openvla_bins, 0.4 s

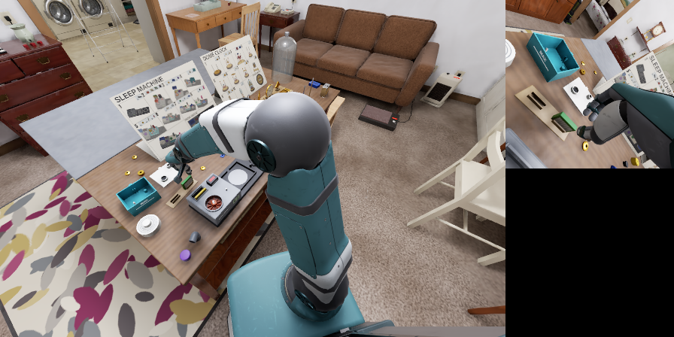R -256 9 725, 9 49 86, -87 -38 31, 22, tips 15 28 124, 22 66 125, 4 65 125. Base. Head -13 51. Camera 652, 0 -64 -77

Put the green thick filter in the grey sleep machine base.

125 149 141 126 127 127 57 128 128 128 128 128 128 128 128 128 128 128 128 128 128
